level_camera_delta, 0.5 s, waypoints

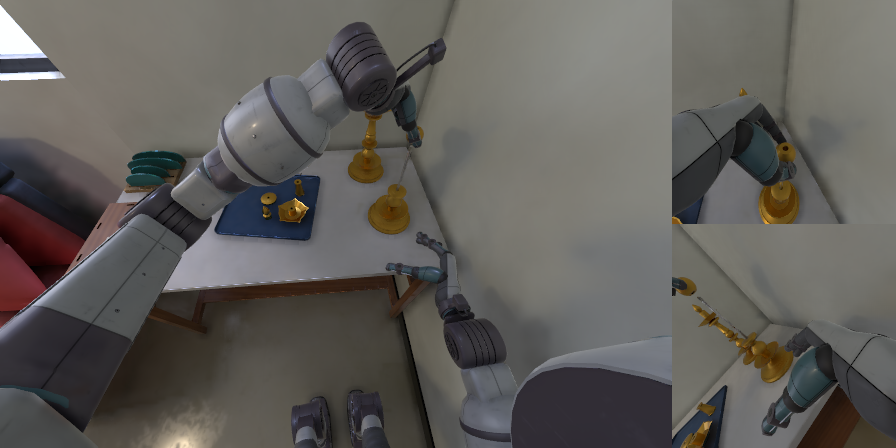R 201 560 290, -66 35 66, 73 8 68, 119, tips 21 -14 152, 30 130 154, 6 130 155. L 184 314 480, 56 83 -3, -5 0 -100, 20, tips 22 -29 153, 23 -84 155, 9 -56 79. Camera 649, 0 82 57, 100 0 0

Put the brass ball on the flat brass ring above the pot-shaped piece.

R500500500t500500500i500500500m500500500 L500603502497500493485t502487498i502513497m500500500
